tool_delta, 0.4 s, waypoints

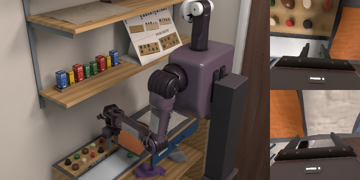R 177 1044 1708, 0 100 0, 65 0 76, 110. L -136 1067 1449, 0 100 0, 65 0 76, 40. Base. Camera 1966, -1 45 89, 100 1 0

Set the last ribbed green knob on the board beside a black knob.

R500500500 L422542517500500500500 B500500500
